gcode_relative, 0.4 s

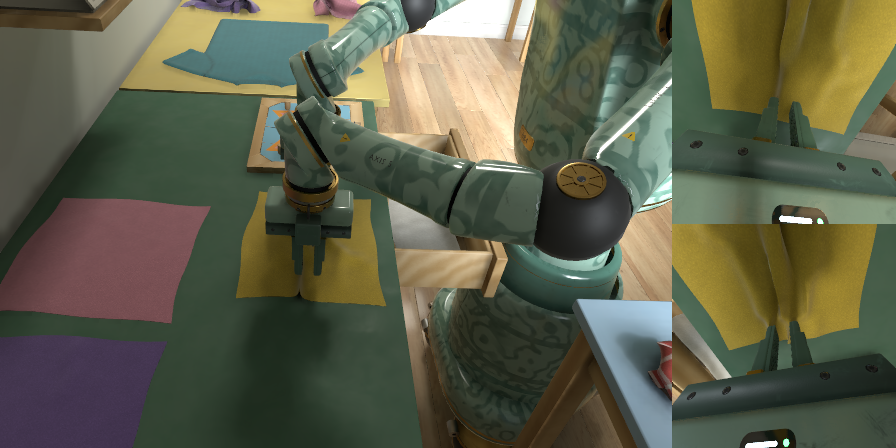R 536 74 795, 0 0 -100, 99 -10 0, 16. L 554 249 794, 0 1 -100, -100 9 0, 16. Base. Camera 577 760 1307, -9 -76 -65, -100 7 5

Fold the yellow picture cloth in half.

T1 G91 G1 X-14.0 Y1.0 Z-0.7 A0.1 B-0.5 C0.0 S13.0
T2 G91 G1 X-16.8 Y1.4 Z-0.7 A0.0 B0.0 C0.0 S13.0
